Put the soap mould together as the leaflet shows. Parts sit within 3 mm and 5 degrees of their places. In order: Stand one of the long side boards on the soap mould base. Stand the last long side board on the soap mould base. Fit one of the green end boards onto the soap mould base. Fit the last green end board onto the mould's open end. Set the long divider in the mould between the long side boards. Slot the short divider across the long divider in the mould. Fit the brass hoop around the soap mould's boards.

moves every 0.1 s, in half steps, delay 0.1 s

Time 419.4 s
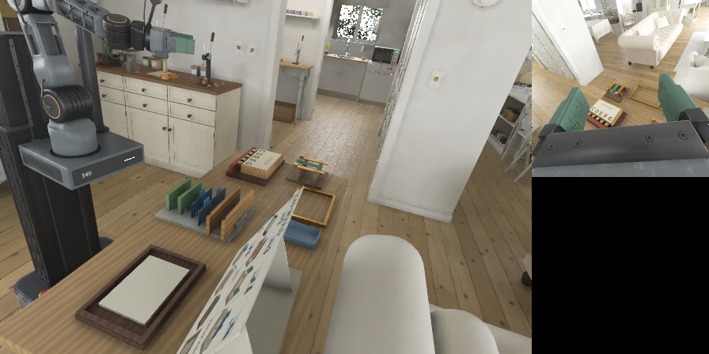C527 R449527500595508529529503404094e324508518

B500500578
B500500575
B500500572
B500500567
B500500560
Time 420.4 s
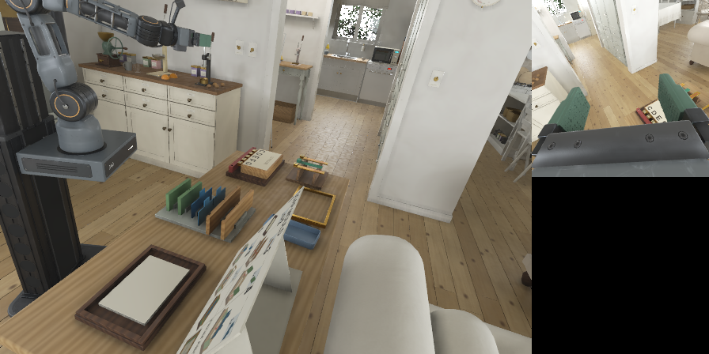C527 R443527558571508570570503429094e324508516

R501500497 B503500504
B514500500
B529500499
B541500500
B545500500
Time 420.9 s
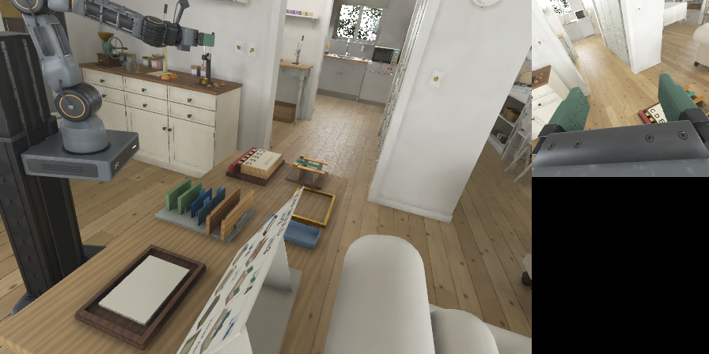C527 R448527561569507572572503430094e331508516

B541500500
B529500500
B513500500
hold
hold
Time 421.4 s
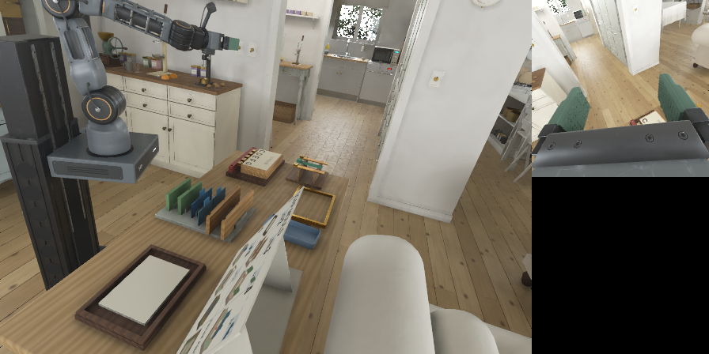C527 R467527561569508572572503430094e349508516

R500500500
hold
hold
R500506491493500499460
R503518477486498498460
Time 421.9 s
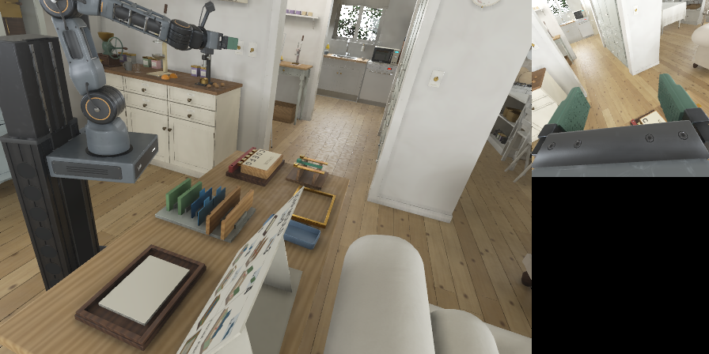C527 R466527561569508572572503430094e348508516

R508540455472496497460
R515564436461494500500
R521582423457494506500
R521596414457492512500
R521598410462490517500
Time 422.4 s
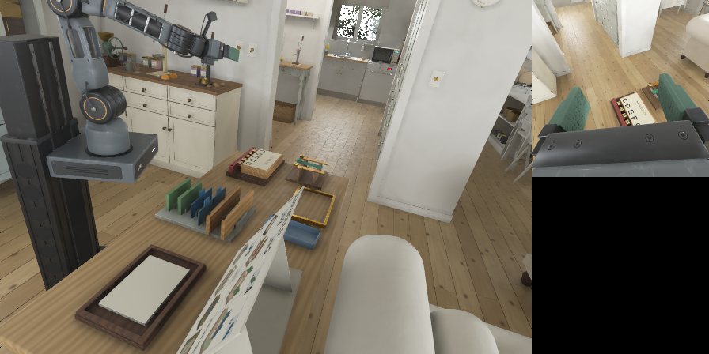C527 R469540547566528570575484436094e353507520

R524596406468490521460
R523594404473492523460
R521590403476492524460
R519586400477490523462
R520584397481490522500
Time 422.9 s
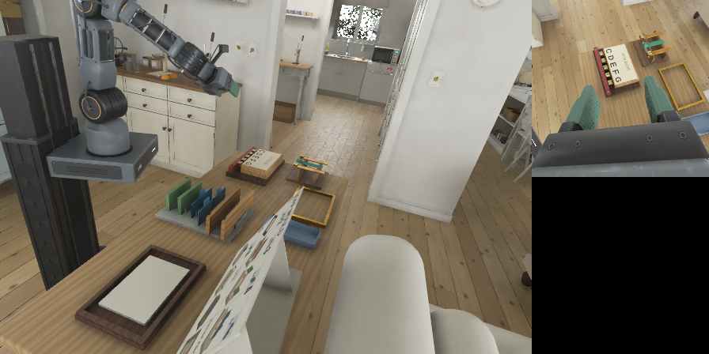C527 R474566521551559563584483449056e374506516

R519580395485490520500
R516580394485492520500
R514582398486492517500
R513586402489494516500
R511592407490494513500
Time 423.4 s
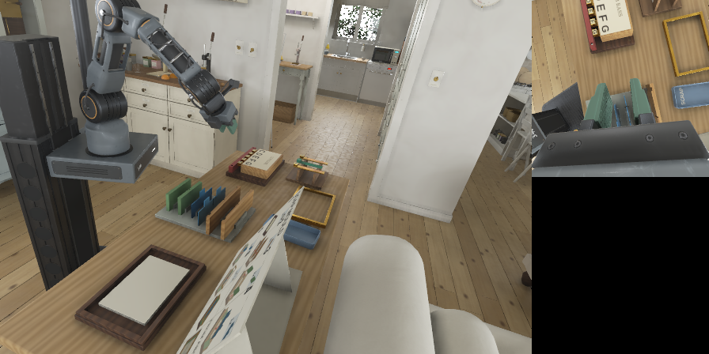C527 R478589493532575558591493459027e396513502

R510598415490494511500
R507596431491496509500
R506590449494498505500
R504568470
R504544485498500501500
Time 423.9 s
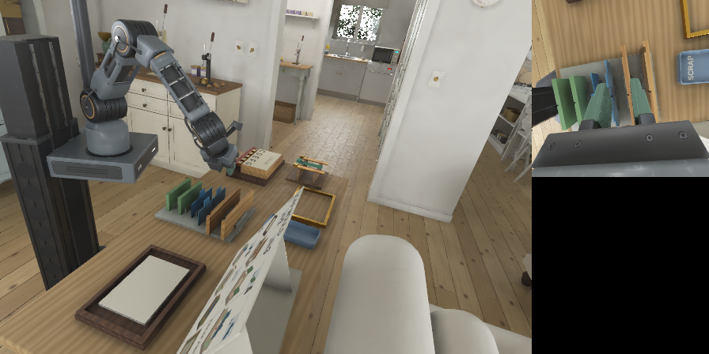C527 R479615472521582554593500464027e411527487

R502520495
hold
hold
hold
hold
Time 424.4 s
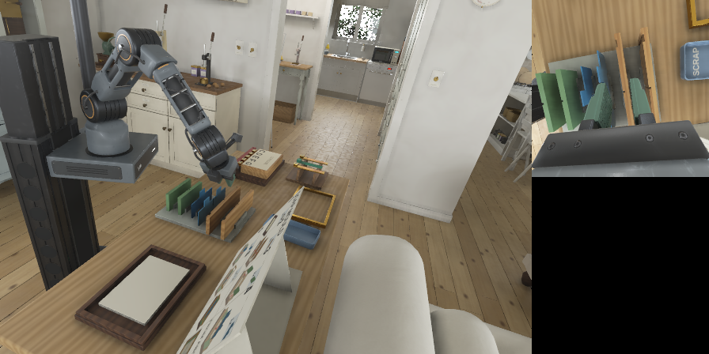C527 R480621470521582553593500464027e413530484

R502514499
R504534498501500502500
R506558499
R506572499501498502500
R502566499
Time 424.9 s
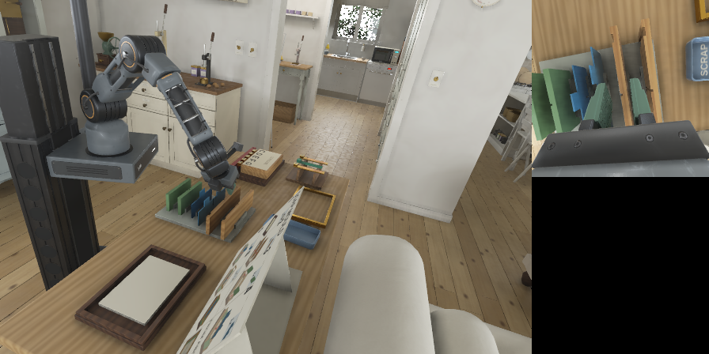C527 R480630470520582554593501464027e416534483

R500552500
R500536500
R500524500500500500472
R500514500
R500508500
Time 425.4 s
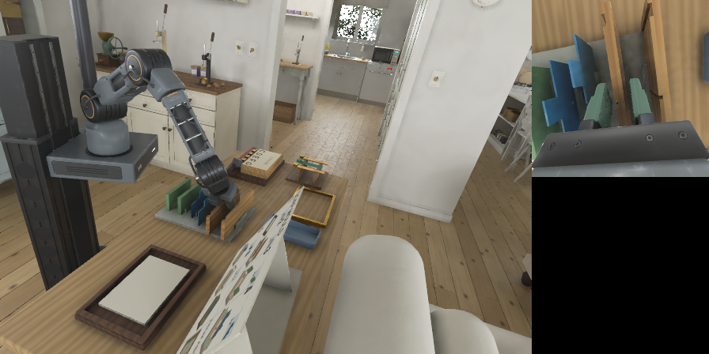C527 R481641470519582554594502465027e421542479

hold
hold
hold
hold
hold
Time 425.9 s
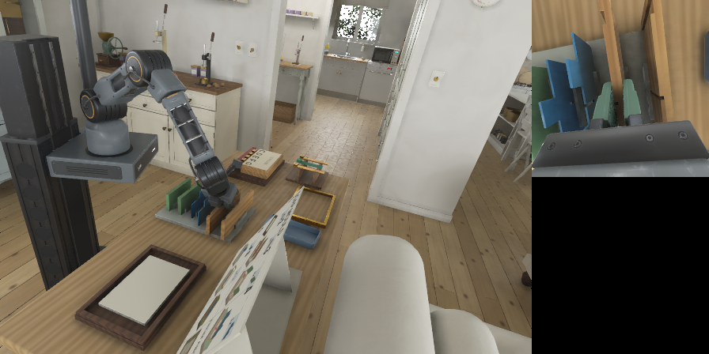C527 R481642470519582554594501465011e421543479

hold
R500486500
R499470498500502500500
R498450496500512500500
R497434493500526500500
R491430480501540502500
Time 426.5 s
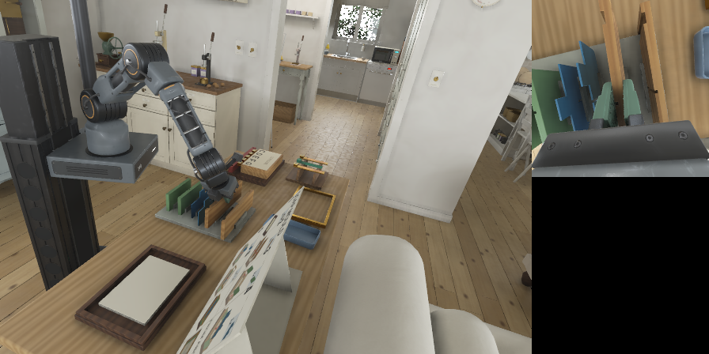C527 R480634469522582552591502459011e419538480

R481438467503548501500
R473456455502552499500
R471474449501552502500
R470486448501552502500
R470494448499552503500
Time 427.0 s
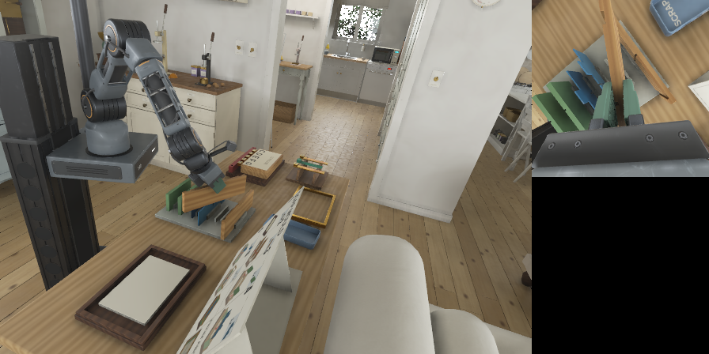C527 R474622458543582538562503422011e407526483

R468498448499554503500
R469498450499554503500
R469498450501552502500
R470500452501552502500
R471500454501552502500
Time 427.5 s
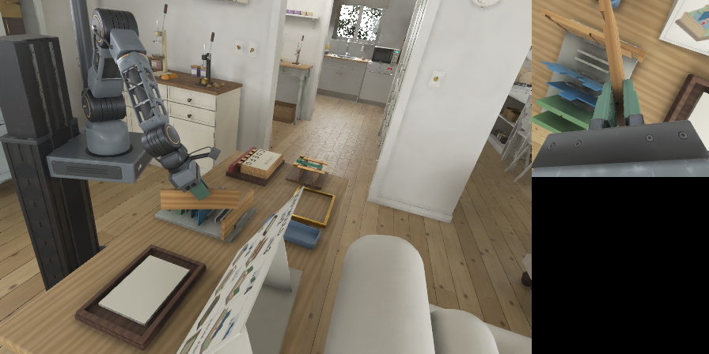C527 R466621444554583512516504401011e399521484

R471500454501552502500
R471498454500552500500
R471498454501554497500
R469500455501554497500
R469500455499552498500
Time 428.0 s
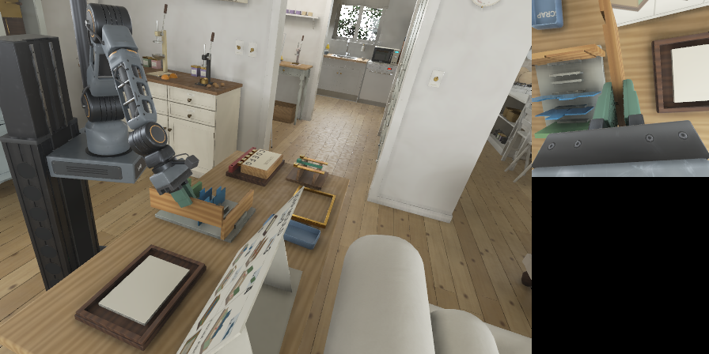C527 R458621431553583485465506406011e394518485

R469500455499552498500
R468498453498552496500
R466498454498552496500
R466498454498552495500
R466498454496552495500
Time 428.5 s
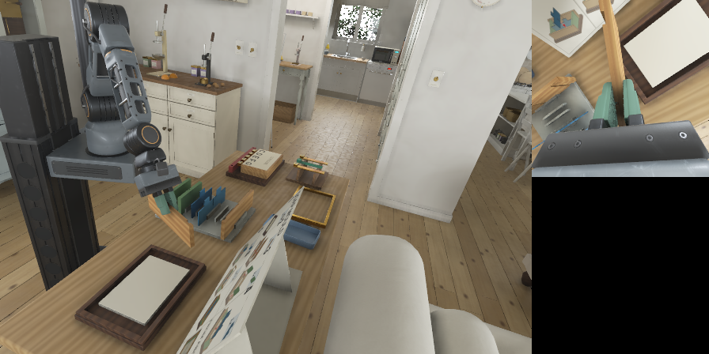C527 R448621419541582460425506435011e393518485

R464500455496552495500
R464500453497554497500
R463500451495554498500
R461502452495552498500
R458506449495552498500
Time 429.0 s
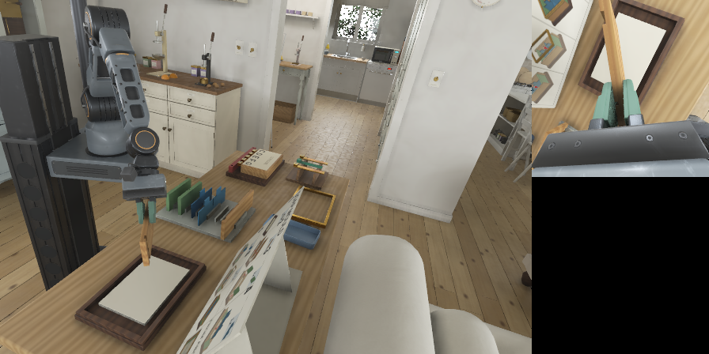C527 R438622405518578441402507480011e394520482

R457516447496552500500
R458526451496552500500
R468538462497546499500
R478544475497536499500
R490540487497522499500
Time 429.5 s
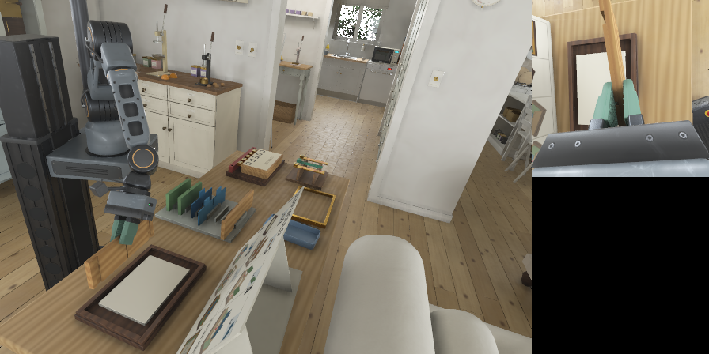C527 R428629393489576436404508526011e399528474

R497530497500510500500
R500514500500504500500
R501504502
R501500502
hold
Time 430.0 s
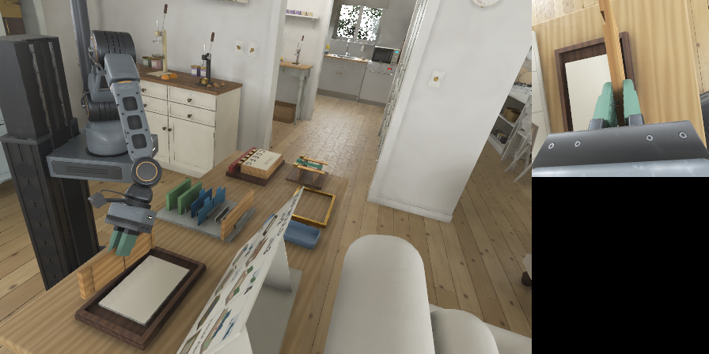C527 R427634392484576437406509534011e402533470

hold
R500502500
R502506499500498500500
R501508497
R501508497
R502508499
R502510499
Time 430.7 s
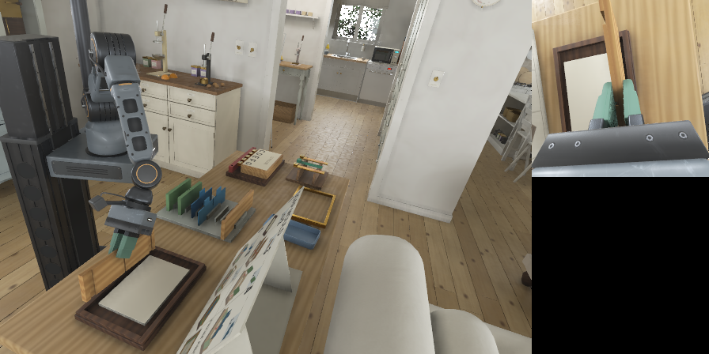C527 R427636392485576437406509533011e402534469

R499508503
R496504506
R498502505503500501500
R500506500507500501500
R500510496510500502500
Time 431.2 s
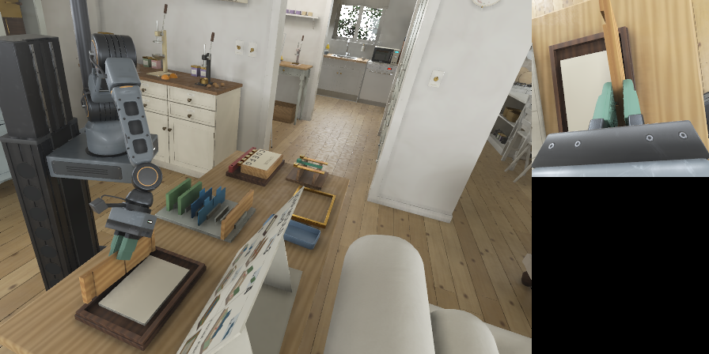C527 R427638392485576437406508533011e403535469

R498510496512500501500
R498508496510498502500
R500508496509498500500
R501510497508500503500
R504508498505500506500
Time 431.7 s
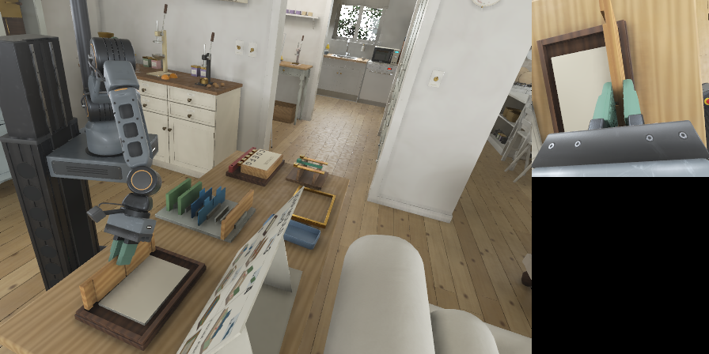C527 R427641391484582445406504534011e402537466

R504506498503500507500
R502506499
R500506500
hold
hold
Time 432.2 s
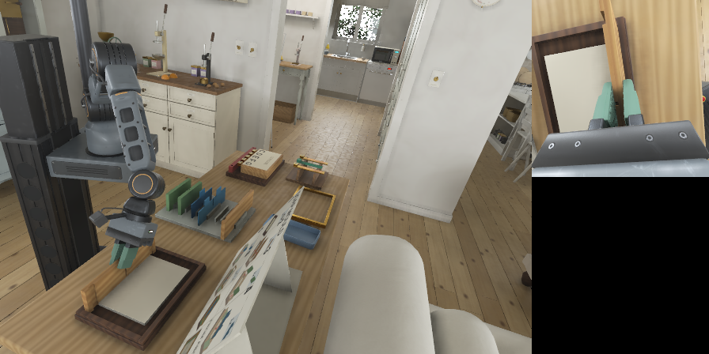C527 R427642391481583447406499534011e404539465

R500500500
hold
hold
hold
R500500500500500500514
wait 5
R500496500
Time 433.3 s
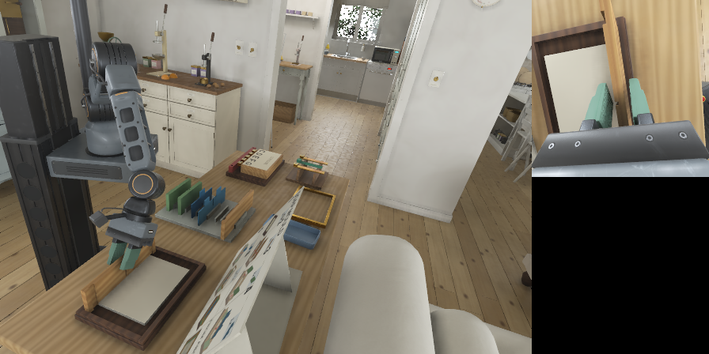C527 R427642391481583447406499534025e404539465

R500484500
R501470502
R504454509
R519446524
R546456550
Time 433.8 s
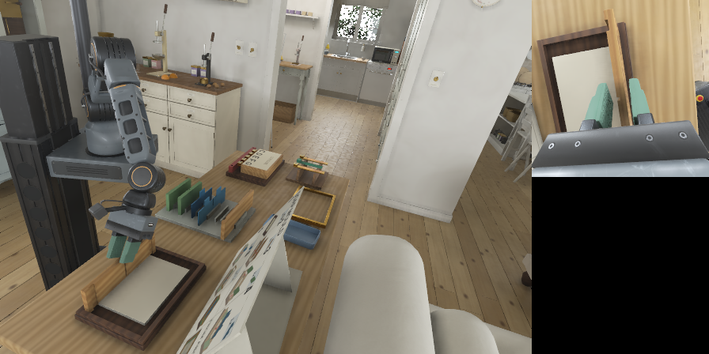C527 R428636391481583447406499534025e402535468

R568472575500500500503
R581484589
R585488593498500501500
R587492597
R587492597500502500500
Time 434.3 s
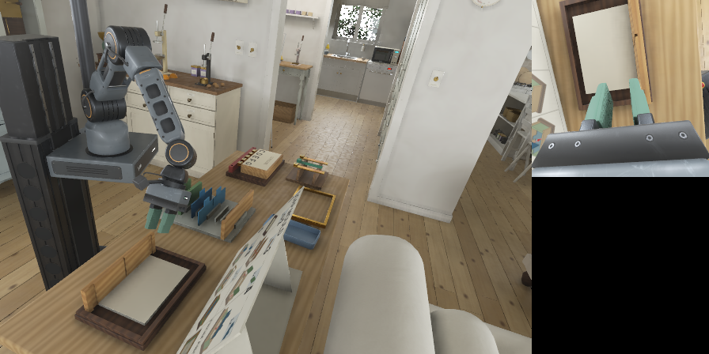C527 R446628411480582446406499534028e409530480

R587492597
R587494597500500500500
R586492595
R586494595500500500500
R586496595
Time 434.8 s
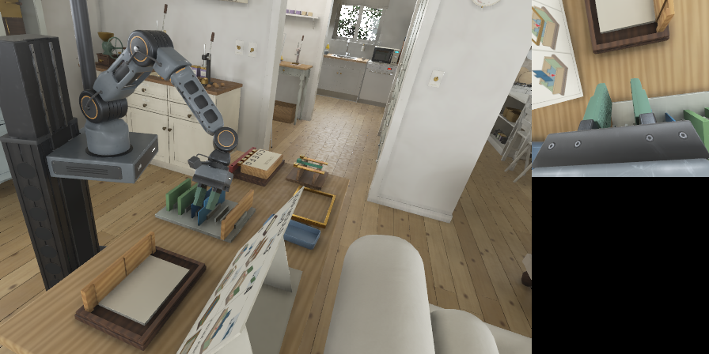C527 R470625438480582446406499534028e420532493

R581500589498502501500
R567506573
R547514551
R523520527
R508520508
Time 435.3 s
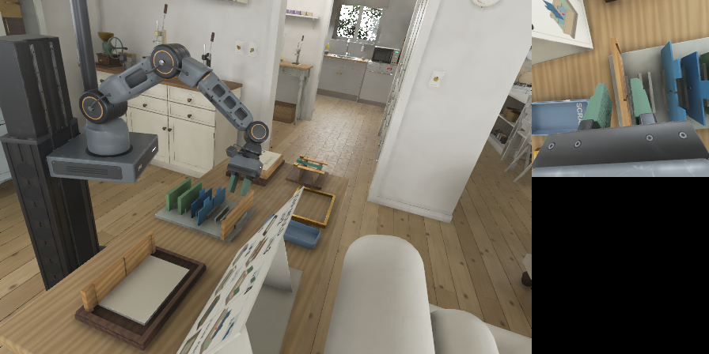C527 R490626459479581445406499535028e431540503

R502512499
R499504498
hold
hold
R500508500
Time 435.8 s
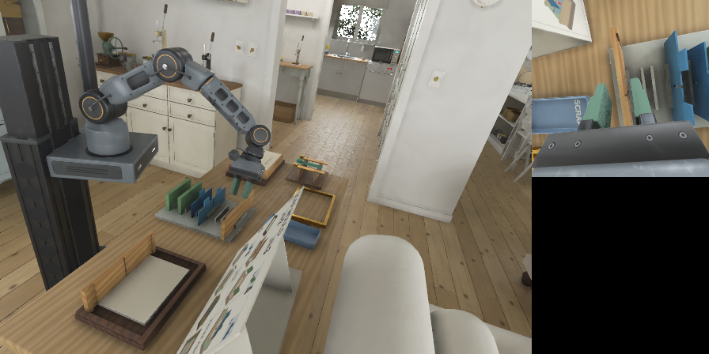C527 R491629460479581445406499535028e432542504

R500520500
R500534500499500498500
R499542498
R499538498
R502532499
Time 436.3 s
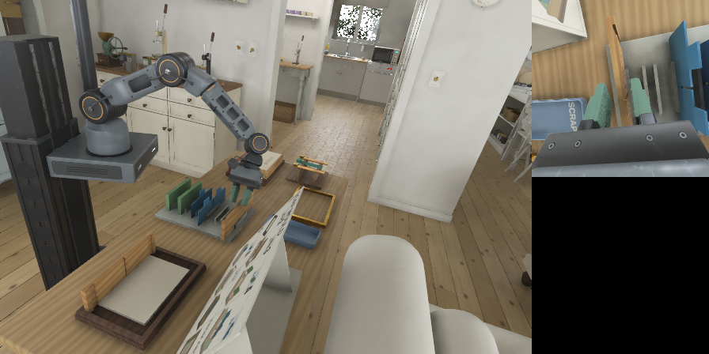C527 R491637460479581445406500535028e434545503

R500522500
R500516500500498500471
R500510500
R501506502
hold
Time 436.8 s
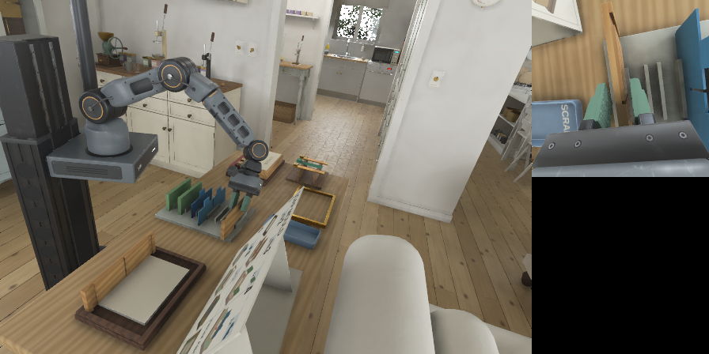C527 R491642460480581445406500534022e436549503

R500500500
hold
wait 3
R500488500
R499474498
R497458493
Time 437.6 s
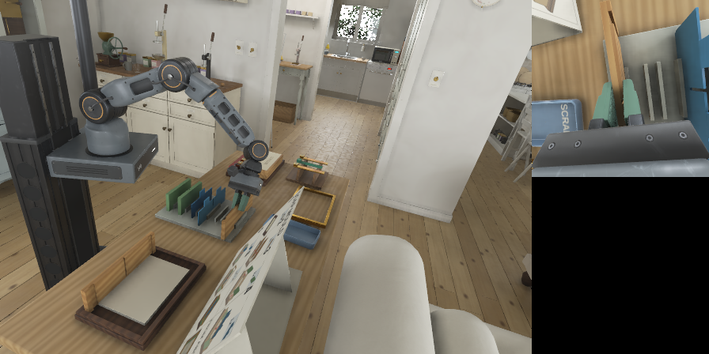C527 R491641460480581445406500534011e435548503

R493450484
R482458453499500503500
R472472423
R464484400497500503500
R458492390496500506500
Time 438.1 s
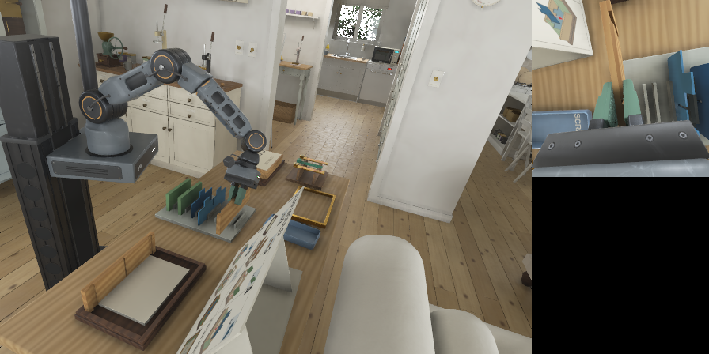C527 R487631450479581445406499534011e431542499

R456496386496500506500
R456496386496500506500
R459496387495500504500
R459496387495500504500
R456496386496500506500
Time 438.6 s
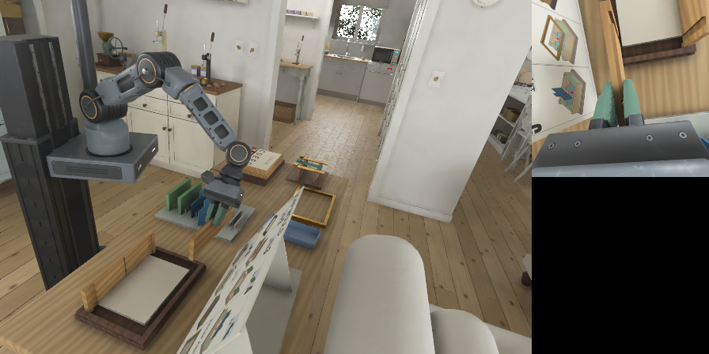C527 R475630419475578442406496535011e426544484

R457498388
R459500389497500503500
R461502393495500504500
R467508412497500503500
R476514436
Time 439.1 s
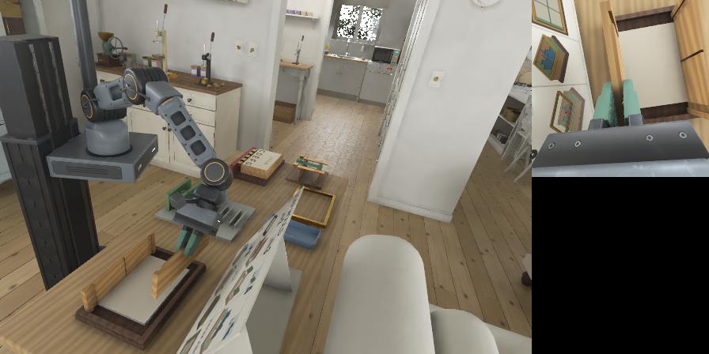C527 R463630388471575441407492535011e421554469

R489520465498498501500
R497522488
R502512499
hold
R501500502
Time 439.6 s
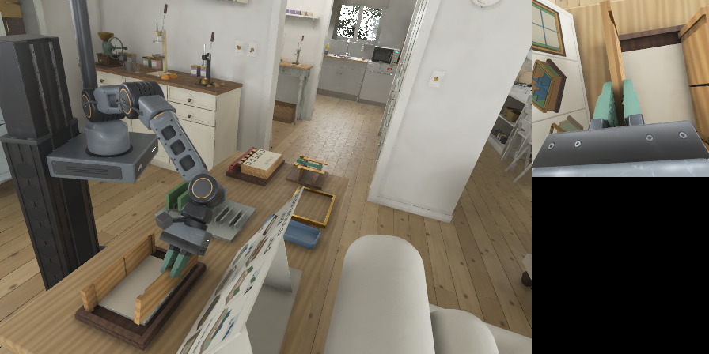C527 R460634379471574440406491534011e420562465

R501500502
hold
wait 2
R500502500
R500506500
R500508500
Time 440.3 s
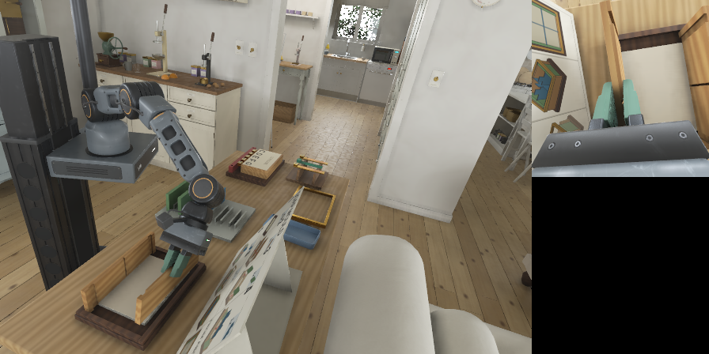C527 R460635379471574440406492534011e420562465

R501508502499502503500
R501510502
R503510501500500500500
R504506500
R505502502
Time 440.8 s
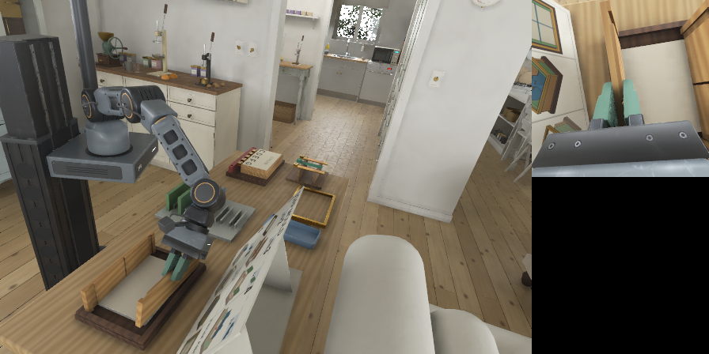C527 R460637380470574440407491535011e421564464

R503504501503500497500
R499508498506500493500
R499510498508500492500
R499508498508500492500
R497508499506502493500
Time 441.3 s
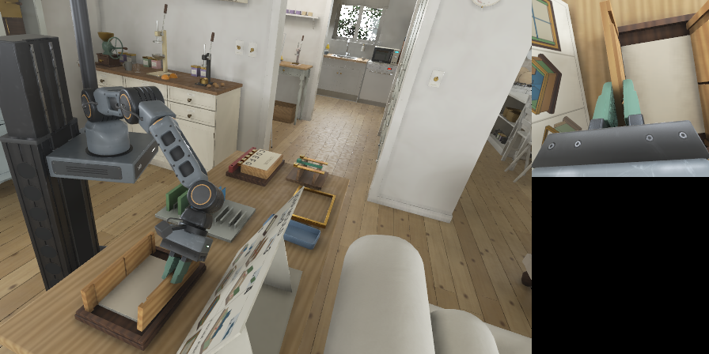C527 R460639379473577443406493534011e420565464

R497508497505500491500
R497510499502500490500
R498508501499500492500
R498506501
R500506500
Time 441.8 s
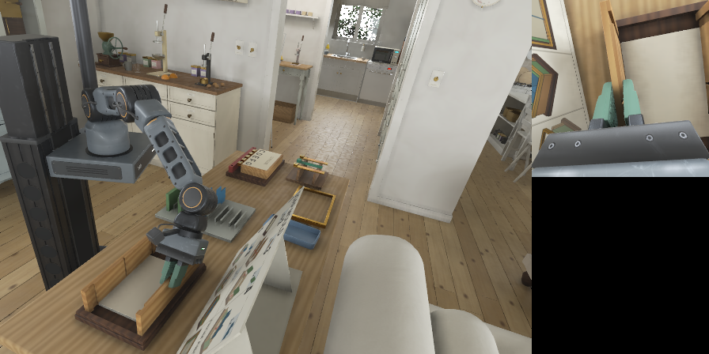C527 R459642379479581445406499534011e418563463

R500506500
hold
hold
R500500500
hold
hold
hold
R500500500500500500514
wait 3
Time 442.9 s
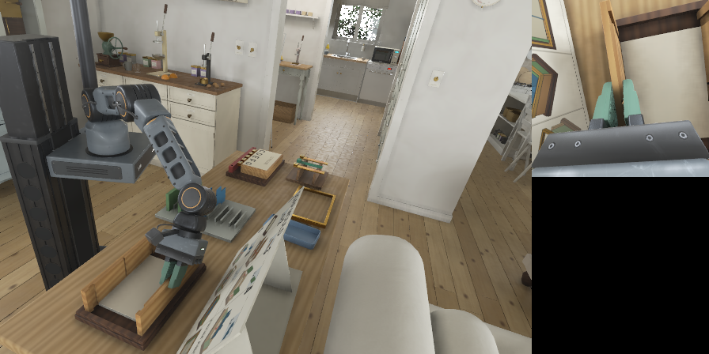C527 R459642379480581445406500534015e418563462

hold
hold
R500496500
R500486500
R499472503
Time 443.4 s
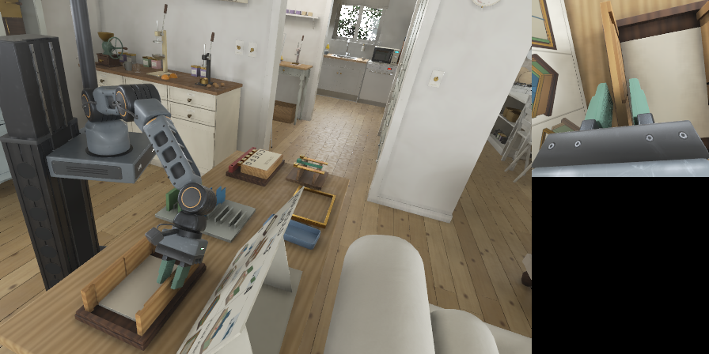C527 R459641379480581445406500534025e418563462

R499454507
R495446524
R487456560
R481470590502502499503
R476482609
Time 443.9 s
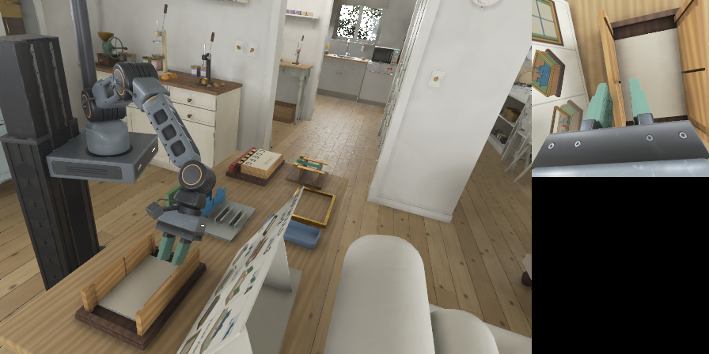C527 R457630388480581445406500534025e416550467

R473490621
R473492626503500501500
R472494624
R474496623
R474494623504502498500
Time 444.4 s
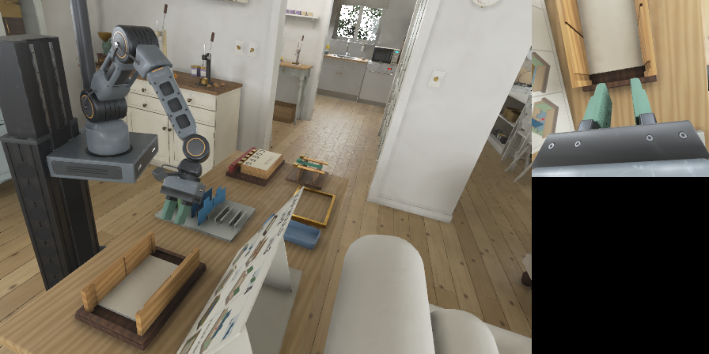C527 R450627421480582446406500534028e411529484

R472494624
R472494624504500500500
R475496625
R475496625
R474498623504502498500
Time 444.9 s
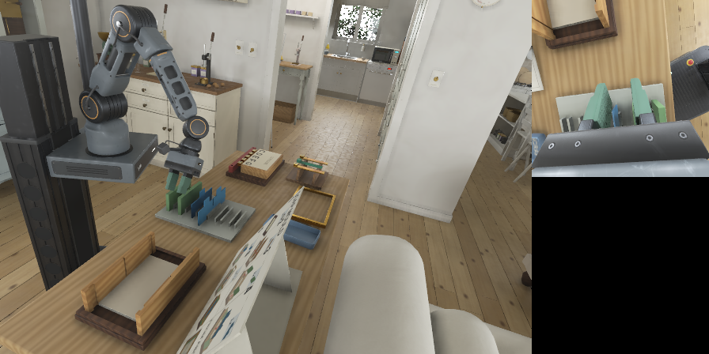C527 R443625455481583448406500534028e405517501

R476500614
R480508592
R485516566
R493524534
R499522512
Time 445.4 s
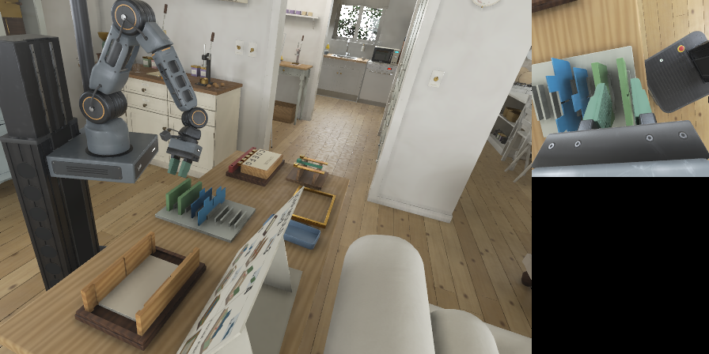C527 R438627480481584448406500535028e401513513

R501512502
hold
hold
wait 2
R502510499
R502522499
